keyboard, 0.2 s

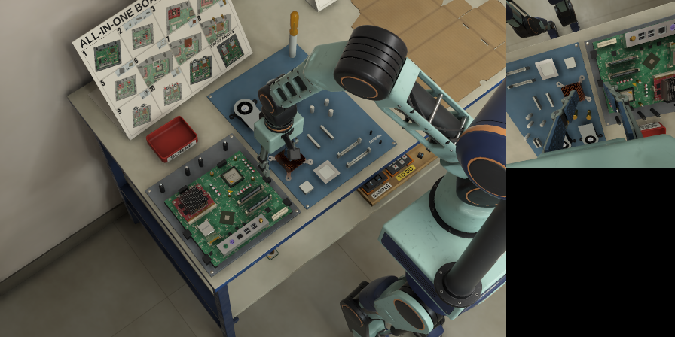R 33 1433 775, 0 100 0, -79 0 -61, 60. Base. Camera 1521, -2 88 47, 100 2 0

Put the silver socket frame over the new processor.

> d45 w3
